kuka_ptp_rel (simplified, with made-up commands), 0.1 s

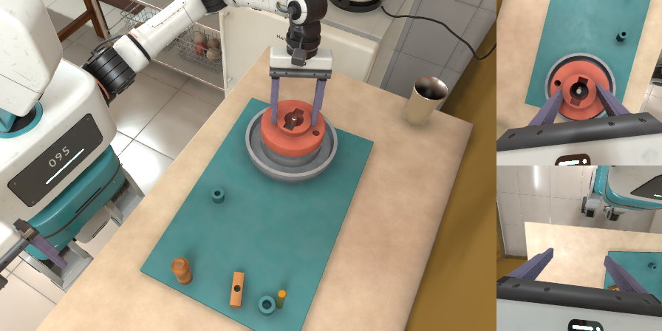R joints 151 46 -108 105 -43 107 -121, 324 -215 1223, 0 0 -100, 0 100 0, 128. L joints 137 67 -117 86 -64 97 -41, 461 400 1124, 13 -23 -97, -86 -50 0, 82. Torso joints 360. Camera 699 -155 1837, -30 45 -84, 83 55 0

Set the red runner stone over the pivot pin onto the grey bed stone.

L: PTP_REL {A1 -0.12, A2 0.10, A3 -0.01, A4 0.14, A5 -0.07, A6 -0.15, A7 0.01}
L: GRIP(72.4)
